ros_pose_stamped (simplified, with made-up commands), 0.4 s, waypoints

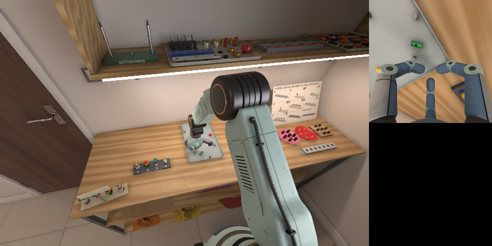R 500 63 67, 0 1 -100, -45 89 1, 27, tips 0 -21 133, 19 10 132, -18 11 133. Base. Camera 48 197 774, 70 -11 -71, -16 -99 0
pose: {position: {x: 0.5003, y: 0.0634, z: 0.0671}, orientation: {x: -0.231, y: 0.973, z: 0.004, w: 0.001}}
gripper: {position: 0.0267}
thumb: {thumb_x: 0.0000, thumb_y: -0.0212, thumb_z: 0.1329}
index: {index_x: 0.0187, index_y: 0.0105, index_z: 0.1323}
middle: {middle_x: -0.0185, middle_y: 0.0109, middle_z: 0.1325}
base: {forward: 0.0000, left: 0.0000, turn_left: 0.000}

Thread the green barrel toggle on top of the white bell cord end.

pose: {position: {x: 0.5097, y: 0.0054, z: 0.0563}, orientation: {x: -0.360, y: 0.933, z: 0.003, w: 0.003}}
gripper: {position: 0.0268}
index: {index_x: 0.0187, index_y: 0.0106, index_z: 0.1322}
middle: {middle_x: -0.0185, middle_y: 0.0110, middle_z: 0.1324}
base: {forward: 0.0000, left: -0.0002, turn_left: 0.000}
